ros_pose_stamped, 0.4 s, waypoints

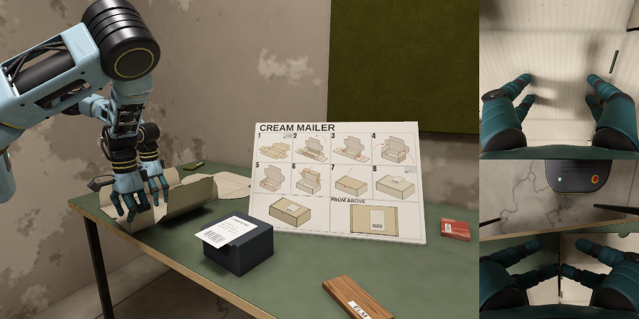R 337 -128 44, 0 0 -100, -1 100 0, 40, tips 19 -28 113, 19 28 113, -19 7 107, -19 -7 107. L 477 35 16, 0 0 -100, -1 100 0, 81, tips 18 49 131, 19 -48 131, -19 -48 131, -19 52 131. Base. Camera 90 -826 374, 66 71 -26, 73 -69 -4
right_pose: {position: {x: 0.3374, y: -0.1284, z: 0.0441}, orientation: {x: -0.003, y: 1.000, z: 0.001, w: 0.000}}
right_gripper: {position: 0.0403}
right_thumb: {thumb_x: 0.0186, thumb_y: -0.0283, thumb_z: 0.1126}
right_index: {index_x: 0.0186, index_y: 0.0281, index_z: 0.1127}
right_middle: {middle_x: -0.0186, middle_y: 0.0071, middle_z: 0.1067}
right_ring: {ring_x: -0.0186, ring_y: -0.0066, ring_z: 0.1071}
left_pose: {position: {x: 0.4773, y: 0.0351, z: 0.0163}, orientation: {x: -0.005, y: 1.000, z: 0.000, w: 0.001}}
left_gripper: {position: 0.0809}
left_thumb: {thumb_x: 0.0185, thumb_y: 0.0486, thumb_z: 0.1310}
left_index: {index_x: 0.0186, index_y: -0.0485, index_z: 0.1310}
left_middle: {middle_x: -0.0186, middle_y: -0.0476, middle_z: 0.1310}
left_ring: {ring_x: -0.0186, ring_y: 0.0516, ring_z: 0.1311}
base: {forward: 0.0000, left: 0.0000, turn_left: 0.000}

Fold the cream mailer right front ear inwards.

right_pose: {position: {x: 0.3667, y: -0.1277, z: 0.0540}, orientation: {x: -0.003, y: 1.000, z: 0.001, w: 0.001}}
right_gripper: {position: 0.0398}
right_thumb: {thumb_x: 0.0186, thumb_y: -0.0280, thumb_z: 0.1129}
right_index: {index_x: 0.0186, index_y: 0.0279, index_z: 0.1126}
right_middle: {middle_x: -0.0186, middle_y: -0.0014, middle_z: 0.0994}
right_ring: {ring_x: -0.0186, ring_y: 0.0022, ring_z: 0.0996}
left_pose: {position: {x: 0.4767, y: 0.0363, z: 0.0025}, orientation: {x: -0.004, y: 1.000, z: 0.001, w: 0.000}}
left_gripper: {position: 0.0871}
left_thumb: {thumb_x: 0.0186, thumb_y: 0.0515, thumb_z: 0.1312}
left_index: {index_x: 0.0186, index_y: -0.0513, index_z: 0.1310}
left_middle: {middle_x: -0.0186, middle_y: -0.0510, middle_z: 0.1312}
left_ring: {ring_x: -0.0186, ring_y: 0.0511, ring_z: 0.1312}
base: {forward: 0.0000, left: -0.0001, turn_left: 0.000}
